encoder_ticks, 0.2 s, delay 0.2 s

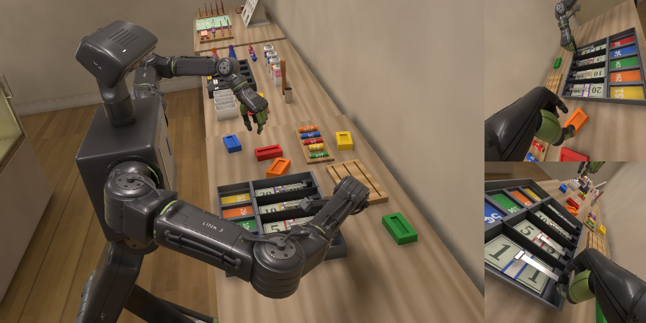R joints 75 36 -86 84 106 -58 -50, 494 -77 62, 0 -1 -100, 1 100 -1, 4, tips 15 33 124, 16 59 126, 7 45 63, -10 43 56, -22 41 51. L joints 61 97 -60 122 112 -56 -32, 354 338 182, 0 -1 -100, -63 78 0, 14, tips 15 -26 124, 16 -68 125, 6 -43 74, -10 -41 66, -21 -39 60. Torso joints 453. Base. Camera 249 -911 847, 3 85 -53, 99 -12 -12
2900,2453,1072,3007,3250,1389,1479,4,15,33,124,16,59,126,7,45,63,-10,43,56,-22,41,51,2741,3154,1366,3432,3325,1408,1689,14,15,-26,124,16,-68,125,6,-43,74,-10,-41,66,-21,-39,60,453,0,0,2048

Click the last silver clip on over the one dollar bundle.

2878,2446,1071,2990,3244,1401,1462,0,20,67,107,23,24,107,7,46,63,-10,43,56,-21,41,51,2741,3154,1366,3432,3325,1408,1689,15,15,-26,124,15,-67,125,6,-44,74,-10,-41,66,-21,-39,60,453,0,0,2048
